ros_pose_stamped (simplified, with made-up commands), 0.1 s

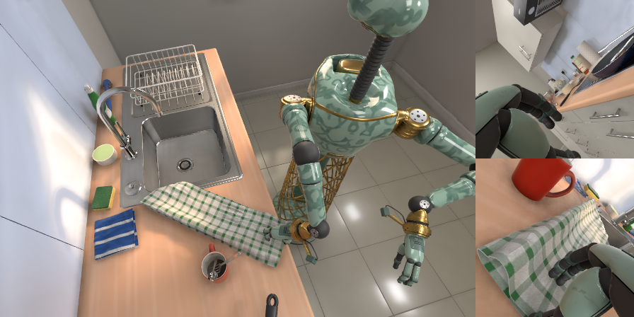R 450 -163 923, 0 -2 -100, -6 -100 2, 46, tips 13 10 105, 18 69 105, 3 69 105. L 494 180 1011, 57 -10 -82, -82 7 -57, 40, tips 13 -13 105, 18 -66 105, 4 -66 105. Camera 691 -212 1771, -54 -16 -83, -22 98 -4
right_pose: {position: {x: 0.4500, y: -0.1633, z: 0.9227}, orientation: {x: 0.999, y: -0.031, z: 0.001, w: 0.008}}
right_gripper: {position: 0.0463}
right_thumb: {thumb_x: 0.0126, thumb_y: 0.0099, thumb_z: 0.1045}
right_index: {index_x: 0.0180, index_y: 0.0687, index_z: 0.1051}
right_middle: {middle_x: 0.0030, middle_y: 0.0689, middle_z: 0.1054}
left_pose: {position: {x: 0.4938, y: 0.1803, z: 1.0106}, orientation: {x: -0.639, y: 0.707, z: -0.239, w: 0.185}}
left_gripper: {position: 0.0399}
left_thumb: {thumb_x: 0.0128, thumb_y: -0.0131, thumb_z: 0.1047}
left_index: {index_x: 0.0179, index_y: -0.0656, index_z: 0.1054}
left_middle: {middle_x: 0.0036, middle_y: -0.0655, middle_z: 0.1052}

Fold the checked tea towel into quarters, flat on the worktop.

right_pose: {position: {x: 0.4504, y: -0.1636, z: 0.9199}, orientation: {x: 0.999, y: -0.031, z: 0.000, w: 0.008}}
right_gripper: {position: 0.0464}
right_thumb: {thumb_x: 0.0126, thumb_y: 0.0097, thumb_z: 0.1045}
right_index: {index_x: 0.0180, index_y: 0.0689, index_z: 0.1051}
left_pose: {position: {x: 0.4941, y: 0.1803, z: 1.0105}, orientation: {x: -0.639, y: 0.707, z: -0.239, w: 0.185}}
left_gripper: {position: 0.0401}
left_thumb: {thumb_x: 0.0130, thumb_y: -0.0128, thumb_z: 0.1047}
left_index: {index_x: 0.0179, index_y: -0.0657, index_z: 0.1054}
left_middle: {middle_x: 0.0036, middle_y: -0.0656, middle_z: 0.1051}
